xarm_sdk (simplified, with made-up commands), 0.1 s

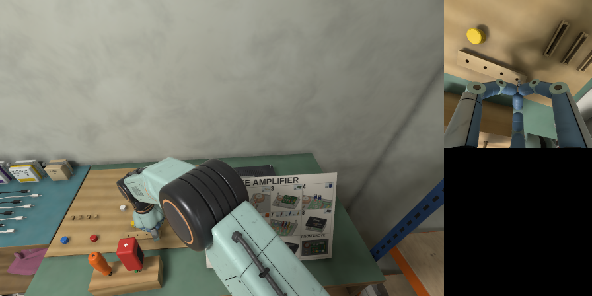R 439 437 46, 0 -1 -100, -7 -100 1, 4, tips 0 -11 133, 8 5 132, -9 5 132. Base. Camera 55 209 762, 75 -1 -66, -2 -100 0
arm.set_servo_cartesian([438.9, 437.3, 45.9, 179.6, 0.0, -4.1])
arm.set_gripper_position(25)
arm.move_thumb(0.0, -10.5, 132.8)
arm.move_index(8.5, 4.7, 132.5)
arm.move_middle(-8.7, 4.9, 132.3)
base.move(0.0, 0.0, 0.0)

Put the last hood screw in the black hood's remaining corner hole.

arm.set_gripper_position(109)
arm.move_thumb(0.0, -17.2, 132.4)
arm.move_index(14.8, 8.7, 132.1)
arm.move_middle(-15.2, 9.0, 132.0)
